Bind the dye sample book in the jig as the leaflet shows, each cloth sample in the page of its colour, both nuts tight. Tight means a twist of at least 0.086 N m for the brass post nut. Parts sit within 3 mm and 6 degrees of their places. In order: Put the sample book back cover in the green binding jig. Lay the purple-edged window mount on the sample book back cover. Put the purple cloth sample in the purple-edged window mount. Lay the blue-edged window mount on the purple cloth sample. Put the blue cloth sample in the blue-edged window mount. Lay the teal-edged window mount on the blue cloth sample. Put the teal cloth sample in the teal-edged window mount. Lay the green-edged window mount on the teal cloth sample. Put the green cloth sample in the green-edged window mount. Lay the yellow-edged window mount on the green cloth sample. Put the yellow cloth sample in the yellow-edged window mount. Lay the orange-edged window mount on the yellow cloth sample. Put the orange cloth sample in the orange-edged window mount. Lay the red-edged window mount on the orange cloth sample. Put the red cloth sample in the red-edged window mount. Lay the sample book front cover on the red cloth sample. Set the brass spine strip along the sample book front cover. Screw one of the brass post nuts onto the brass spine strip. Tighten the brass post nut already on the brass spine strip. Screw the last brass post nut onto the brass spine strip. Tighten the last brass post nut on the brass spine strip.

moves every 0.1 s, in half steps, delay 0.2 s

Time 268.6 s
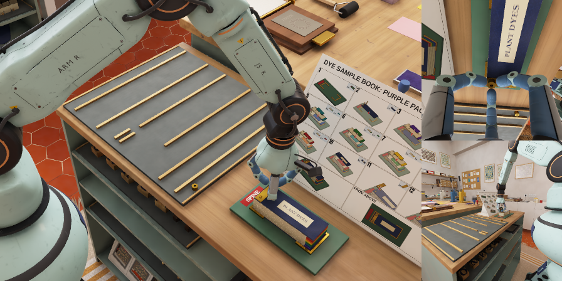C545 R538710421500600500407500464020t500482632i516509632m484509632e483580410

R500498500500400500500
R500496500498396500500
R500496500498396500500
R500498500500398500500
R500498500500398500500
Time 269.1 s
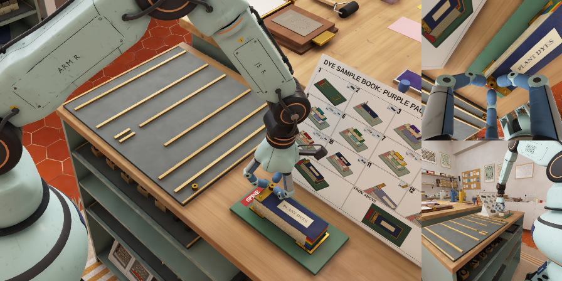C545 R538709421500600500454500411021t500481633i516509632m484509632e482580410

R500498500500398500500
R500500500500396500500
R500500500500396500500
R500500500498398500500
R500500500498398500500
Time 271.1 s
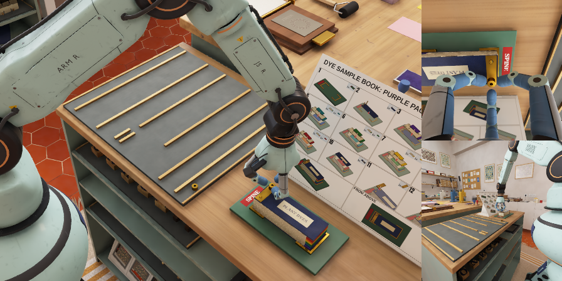C545 R538709421500600500467500594021t500481633i516509632m484509632e482580410

R500502500500396500500
R500502500500396500500
R500502500498404500500
R500502500498440500500
R500502500500480500500
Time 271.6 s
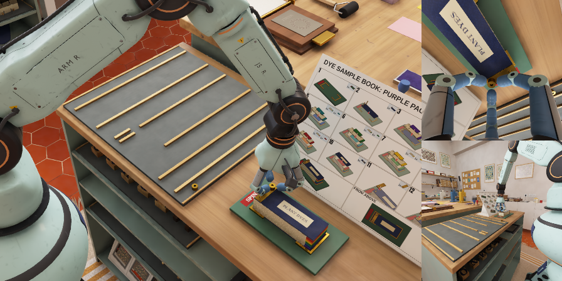C545 R538710421500600500403500524021t500481633i516509632m484509632e483580410

hold
hold
Rt500505500i496498501m504498501
hold
Rt500505500i496498500m504498500
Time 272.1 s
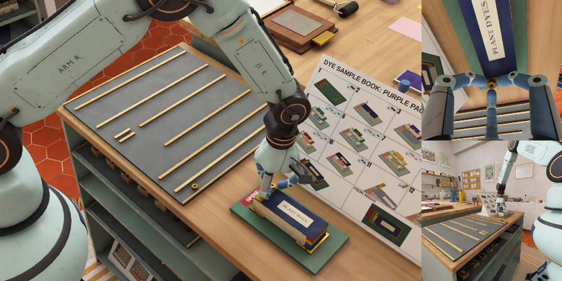C545 R538710421500600500400500498021t500481633i516509632m484509632e483581410

Rt500505500i495497500m505497500
Rt500499500i498498500m505497500
Rt500503498i496497497m504498497
Rt500510492i487492488m513493488
Rt500514489i483490484m516491484
R500500500500508500500t500513491i483491486m515491487
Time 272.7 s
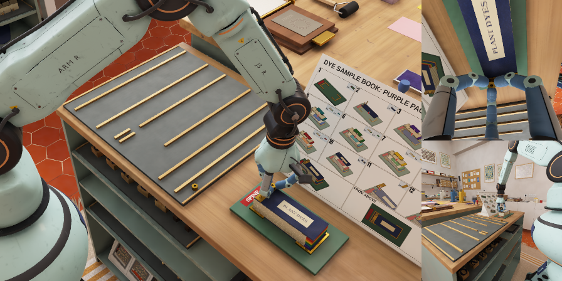C545 R538710421500600500400500498011t500486633i512506634m489506634e483580410

R500498500500546500500
R500498500500586500500
R500498500500604500500t500513491i482491485m516490486
R500500500500608500500t500514489i480489482m518489483
R500500500500610500500t500516488i478488480m520488481
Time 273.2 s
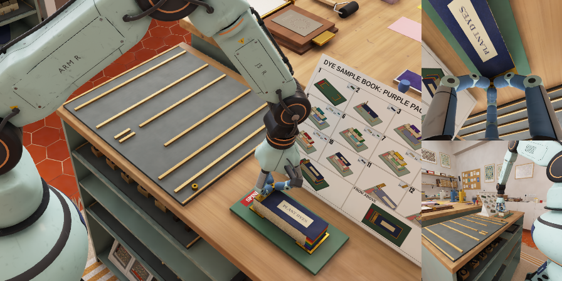C545 R538710421500600500405500532009t500487632i511506632m490506632e483581410

R500498500502608500500t500517487i477488479m521487479
R500498500502606500500
R500498500500608500500
R500500500500610500500
R500500502500608500500
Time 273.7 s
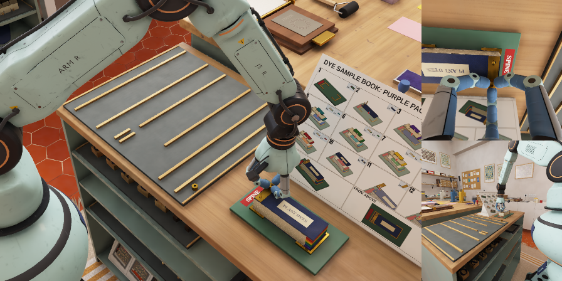C545 R538710421500600500478499598009t500488632i511506632m490506632e483580410

R500498500500608500500
R500498500500608500500
R500498500500608500500
R500500500502608500500
R498500500502608500500
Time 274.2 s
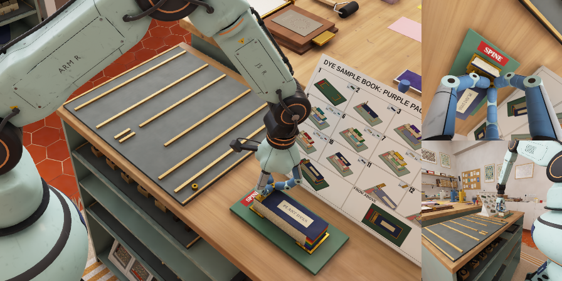C545 R538710421500600500573500568009t500488632i511506632m490507632e483580410

R498498500500610500500
R500498500500608500500
R500498500500608500500
R500498500500608500500
R500500502500608500500
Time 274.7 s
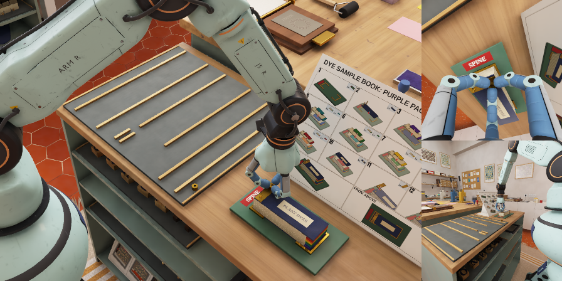C545 R538710421500600500596500472009t500488632i512506633m490507632e483580410

R500500502500608500500i475491477m519484478
R500498500500600498500
R500498500500562498500t500514489i476492480m517484481
R500498500500522500500t500515489i475492479m518483480
Rt500516487i474492477m519483478
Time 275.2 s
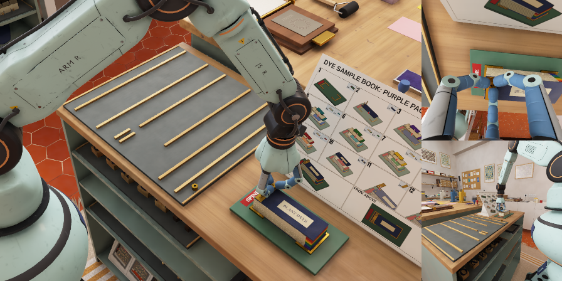C545 R538710421500600500528500404009t500488632i513504633m491509632e483581410

hold
R500500500500506500500m519482478
R500500500502534500500
R500498500502558500500
R500498500500544500500
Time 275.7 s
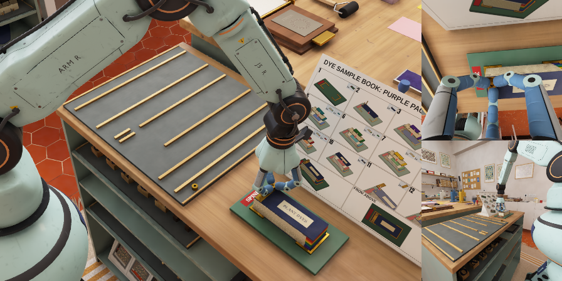C545 R538710421500600500517500401009t500488632i513504633m491509632e483581410

hold
Ri474493477m518481478
R500500500
R500500500500508500500
R500500500500536500500
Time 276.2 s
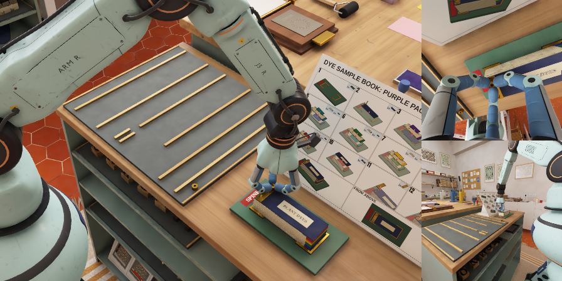C545 R538710421500600500489500401009t500488632i512505633m491509632e483580410

R500500500500558500500
R500500500500542500500t501516487i474494477m517480478
R500500500500516500500
hold
hold
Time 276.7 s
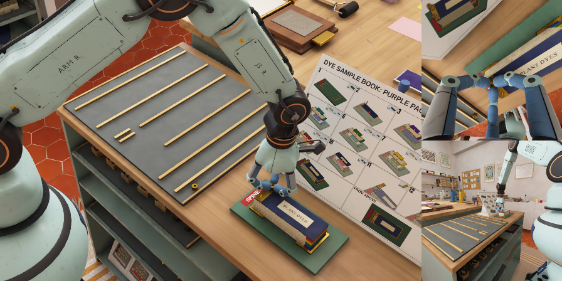C545 R538710421500600500461500408009t500488632i512505633m491509632e483580410

Rt500512491i479492483m516486484
Rt500504497i492498495m505494495
Rt500499500i501500500m500501500
Rt500497500i503502500m497502500
Rt500495500i504503500m495503500
Rt500493500i505505500m493503500
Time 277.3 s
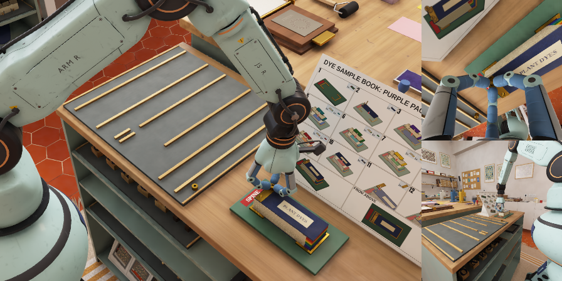C545 R538710421500600500459500409009t500487632i513504633m490508632e483580410

Rt500495500i503504500m495501500
Rt500498500i501502500
R500498500
R500484500
R498472500500498500500
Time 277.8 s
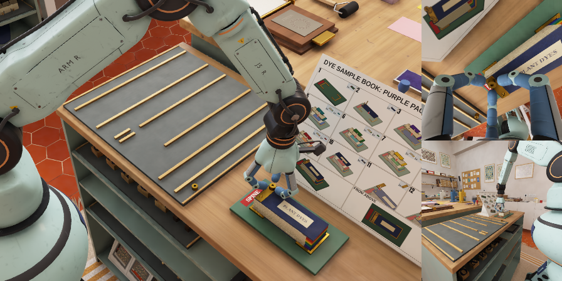C545 R538710421500600500459500409023t500480633i518509633m484510632e483580410

R494470501500494500500
R490474502500486500500
R486480502500476500500
R484488502500470500500
R481492503500466500500
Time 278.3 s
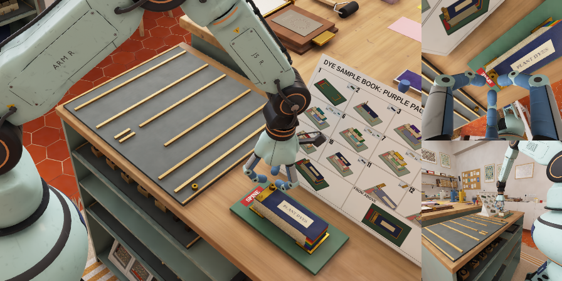C545 R537704422500600500464500407023t500480633i517509633m483510632e479576409

R479494505500464502500
R479494505500464500500
R479496505500464500500
R479498505500464500500
R479500503500464500500
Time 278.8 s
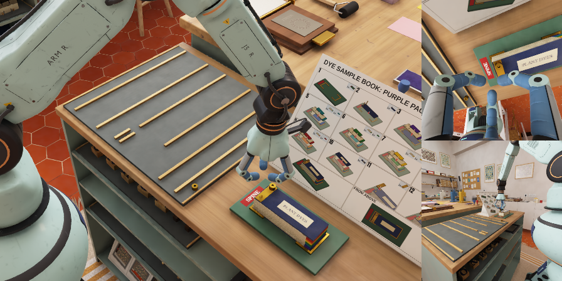C545 R531701422500600500495500400023t500480633i517509633m483510632e476572410

R479500503500464500500
R479500503498464502500
R479500505498464502500
R479502505500464500500
R479502503500464500500
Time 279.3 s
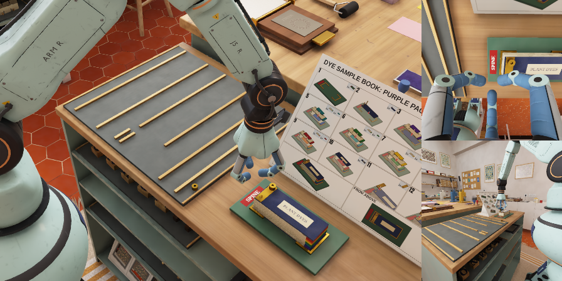C545 R525701424500600500530500405023t500480633i517509633m483510632e473570410

R479502503500466500500
R479504505500466500500
R479504505500464500500
R481502503500464500500
R479504503500464500500
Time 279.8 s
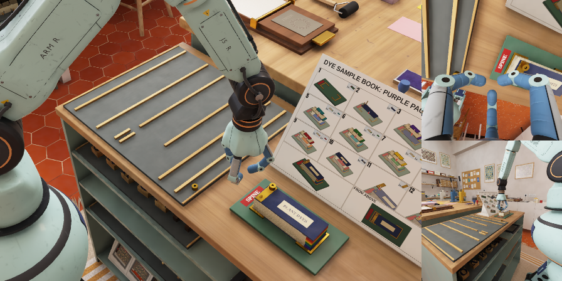C545 R520701425500600500561500420023t500480633i517509633m483510632e470568411

R479504503500464500500
R479504505500464502500
R479506505500464502500
R481506503500466500500
R479506503500466500500
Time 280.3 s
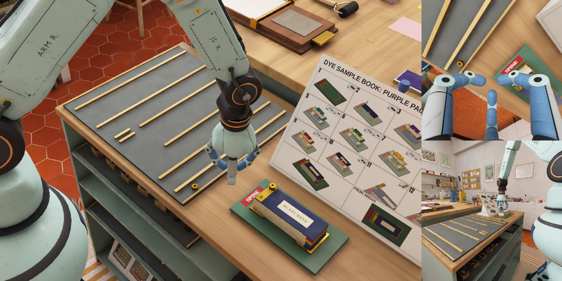C545 R514702426500600500584500446023t500480633i517509633m483510632e469566412

R479506503500464500500
R479506503500464500500
R481506505500464500500
R481508505500464500500
R481508503500464500500
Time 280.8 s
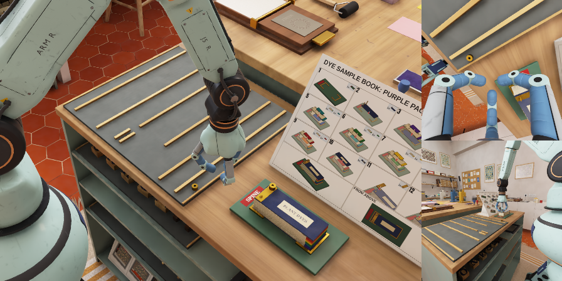C545 R508704427500600500598500478023t500480633i517509633m483510632e467566413

R481506503500466500500
R479508503500464500500
R481508503500464500500
R481510503500464500500
R481510503500464500500
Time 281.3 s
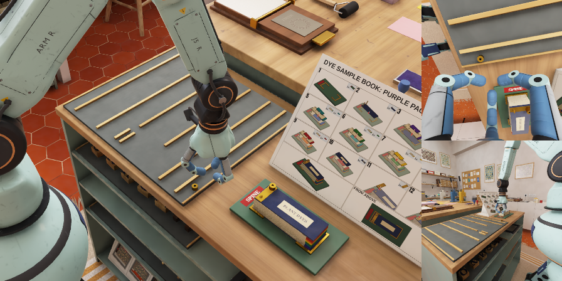C545 R503706428500600500599500513023t500480633i517509633m483510632e466565415

R481510503500464500500
R481512503500466502500
R483514503500466500500
R487512504500466500500
R488514502500470500500
